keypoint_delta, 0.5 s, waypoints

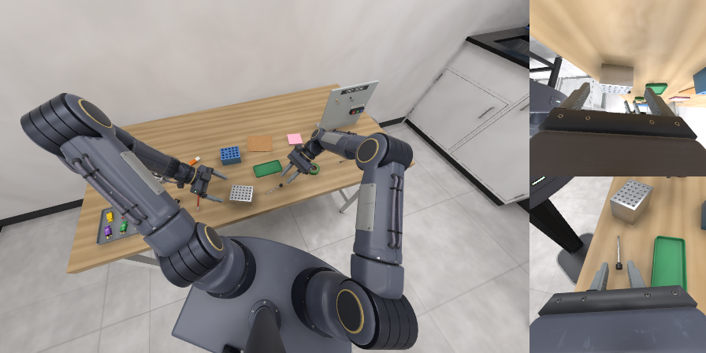R 97 678 424, -60 69 -40, -55 0 83, 34. L -181 665 360, 74 68 -3, 4 0 100, 100. Camera 738, 0 84 54, 100 0 0

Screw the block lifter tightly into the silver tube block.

R486548489492494500495494503 L543545500510494490497494491
